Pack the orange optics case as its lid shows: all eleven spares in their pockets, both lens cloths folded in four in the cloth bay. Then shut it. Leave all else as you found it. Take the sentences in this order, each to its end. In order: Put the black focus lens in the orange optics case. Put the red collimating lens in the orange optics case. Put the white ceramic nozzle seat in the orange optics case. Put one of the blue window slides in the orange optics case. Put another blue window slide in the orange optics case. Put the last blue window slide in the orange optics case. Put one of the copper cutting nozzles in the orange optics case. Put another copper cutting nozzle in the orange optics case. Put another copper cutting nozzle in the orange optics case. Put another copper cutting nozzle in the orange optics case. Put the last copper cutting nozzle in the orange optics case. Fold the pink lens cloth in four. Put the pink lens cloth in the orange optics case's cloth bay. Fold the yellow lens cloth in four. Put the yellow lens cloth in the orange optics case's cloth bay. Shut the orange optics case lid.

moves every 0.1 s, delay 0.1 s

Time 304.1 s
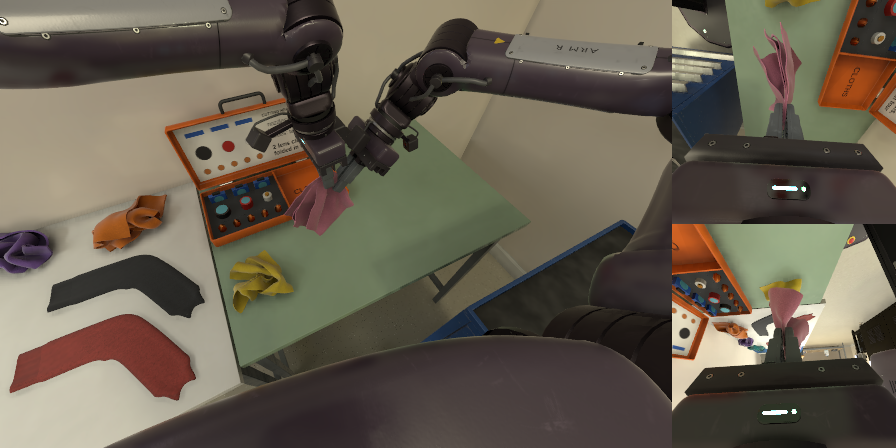C555 R497595345438572469545500411004e597532312 L494590344510599505455500589004e434511288 E484554

R498499498499500501500
L498499498
hold
hold
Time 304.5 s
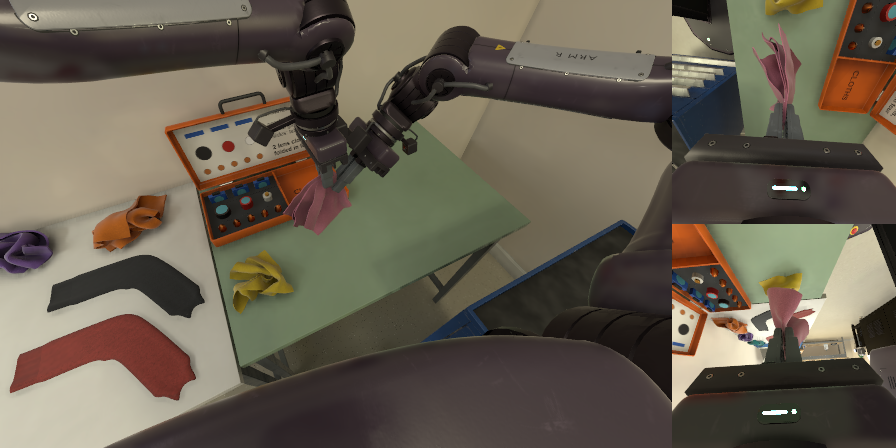C555 R497595345437571468545500411004e597532312 L494590344508600503456501590004e435511288 E484554

hold
L499500498
R499499498
hold
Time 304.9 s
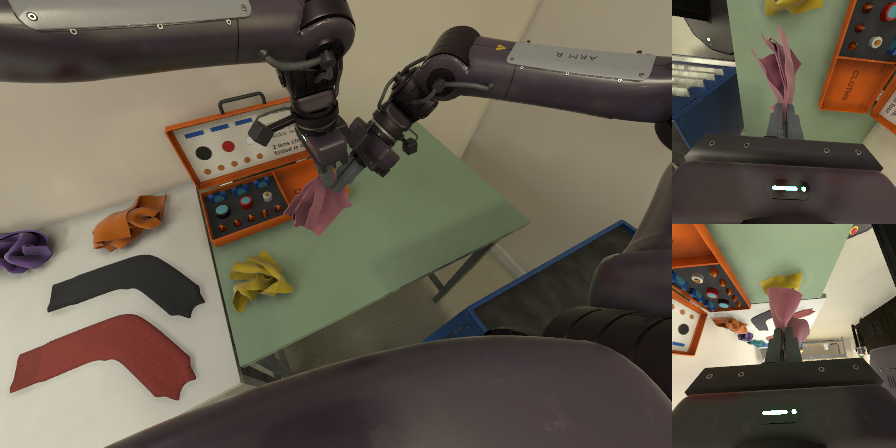C555 R497595345437570468545500411004e597532312 L494590344508600503456501590004e435511288 E484554

hold
hold
R499499498500500500514
hold
hold
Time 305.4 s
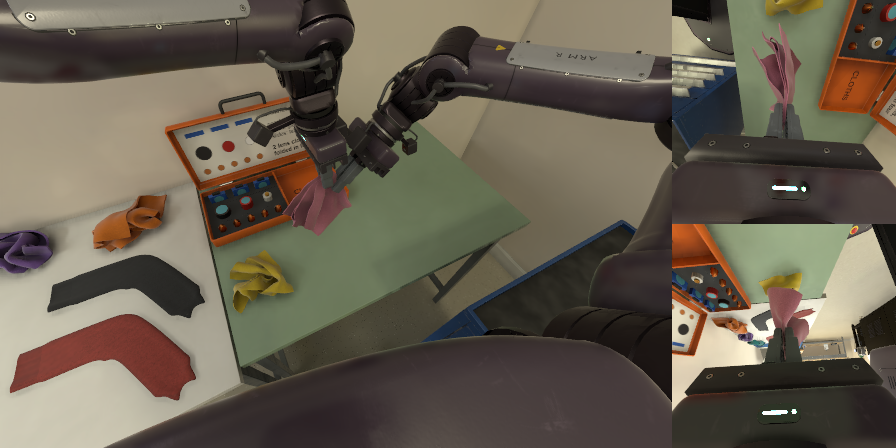C555 R497595345437571468545500411004e597532312 L494590343508600503456501590004e435511288 E484554

hold
hold
R500499499
hold
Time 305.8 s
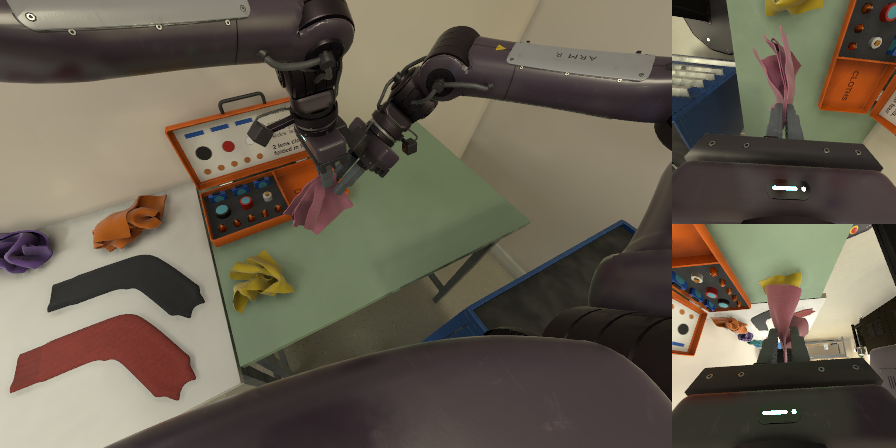C555 R497595345437570468545500411018e597532312 L494590344508600504456500590004e435511288 E484554

hold
hold
hold
hold
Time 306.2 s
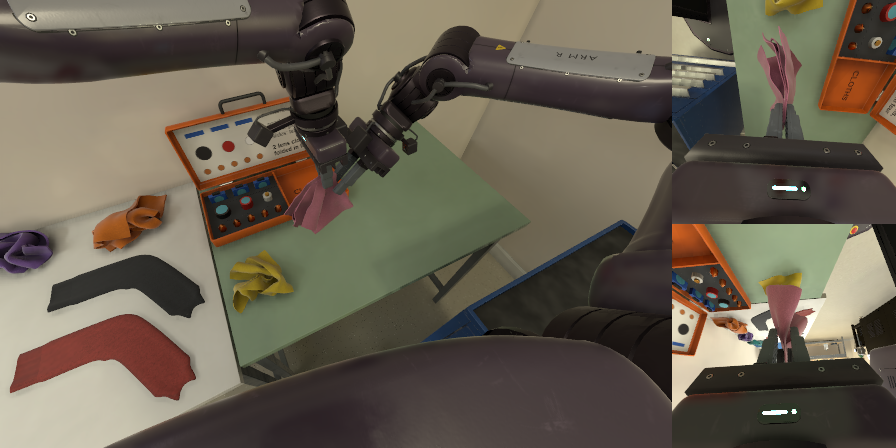C555 R497595345437570468545500411018e597532312 L494590343508600504456500590004e435511288 E484554

hold
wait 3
R499501498500500501500
R500503498499500503500
R500506498497500505500
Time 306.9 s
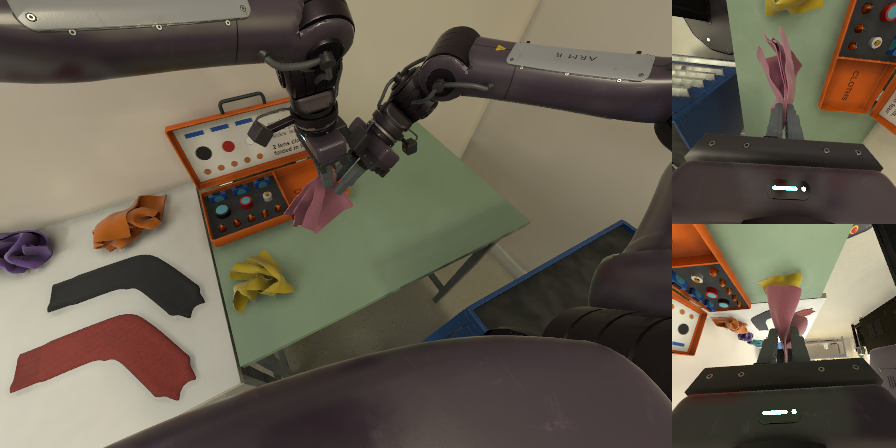C555 R497596345436570468545500411018e597533312 L494590344508600504456500590004e435511288 E484554

R501508498496500507500
R501508498497500507500
R501508498497500507500
R501508498497501507500
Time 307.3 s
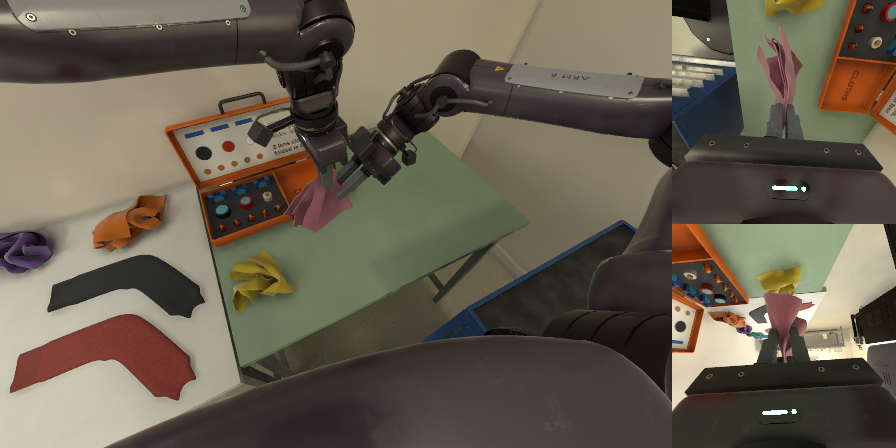C555 R498599345430562465545500411018e600537311 L494590344508600504456500590004e435511288 E484554

R501508498497501507500
R502508498497500507500
R502508499497500506500
R501506499497500505500
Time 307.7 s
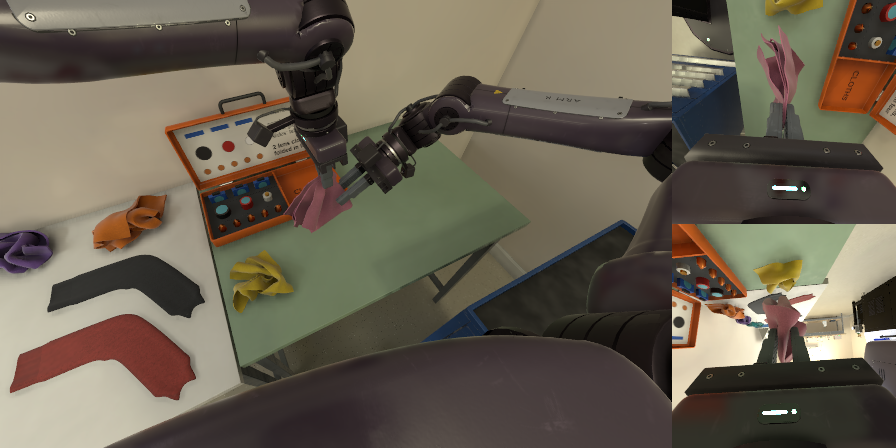C555 R498603345424553462544500410018e602542310 L494590343508600504456500590004e435511288 E484554

R501504499498500504500
hold
hold
hold
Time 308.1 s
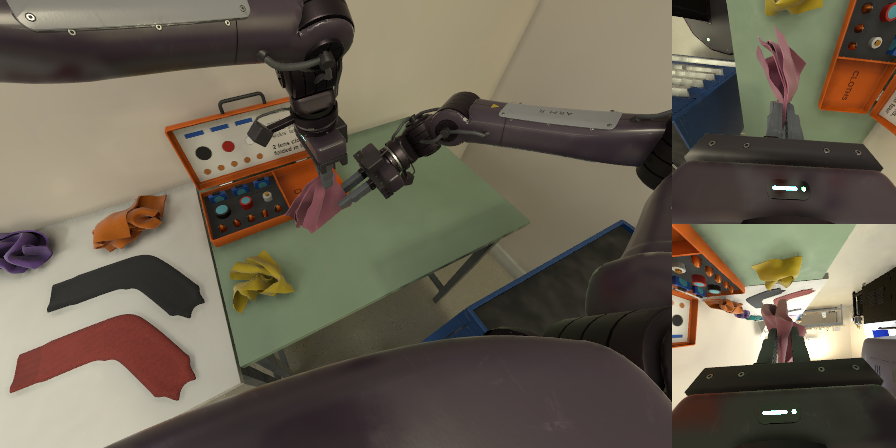C555 R499605345421547461544500410018e602545310 L494590343508600503456500590004e434511288 E484554

hold
hold
hold
R499500499
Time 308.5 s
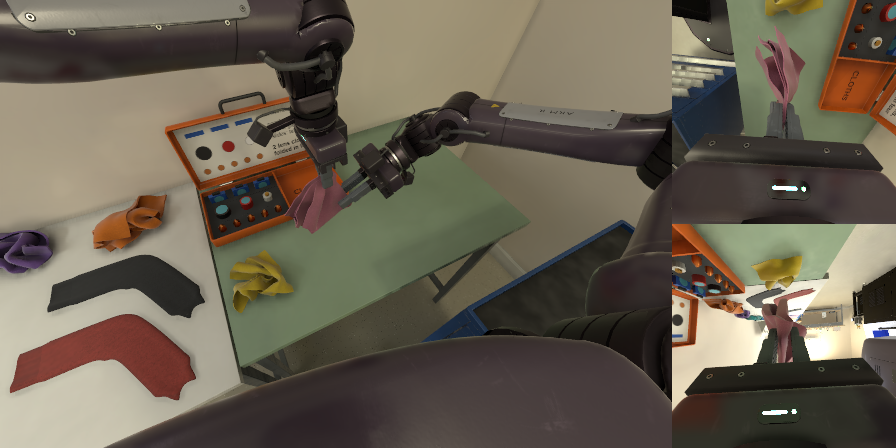C555 R499605345421547461544500410018e602545310 L494590344508600504456500590004e435511288 E484554

hold
R499499499
hold
hold
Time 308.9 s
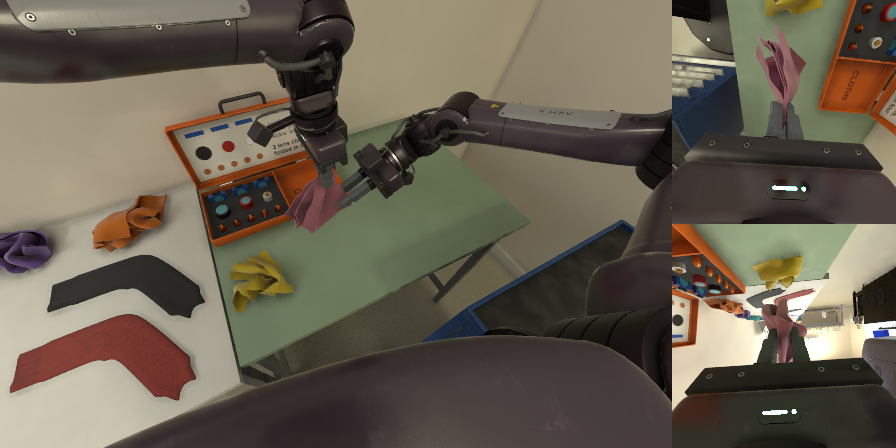C555 R499605345421547461544500410018e602545310 L494590343508600504456500590004e435511288 E484554

hold
R499499498500500500491
R499499498500500500491
R499499499500500500491
hold
R499499498500500500495
hold
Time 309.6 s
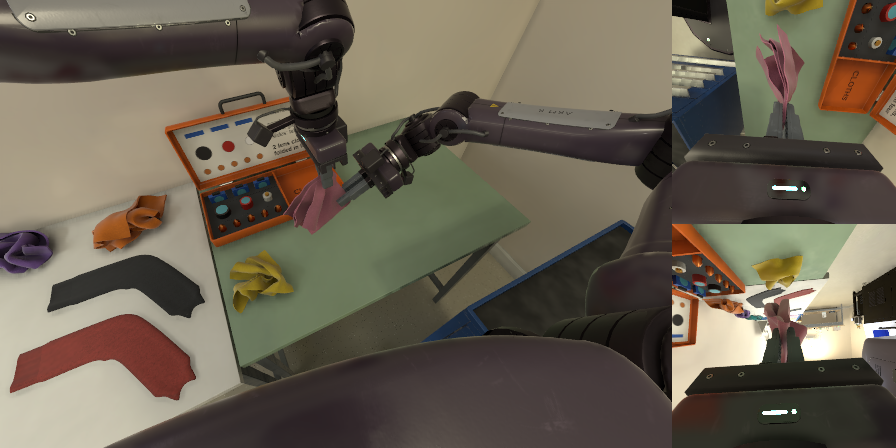C555 R499605345421547461544500410008e602545310 L494590343508600504456500590004e435511288 E484554

hold
R500500499
hold
hold
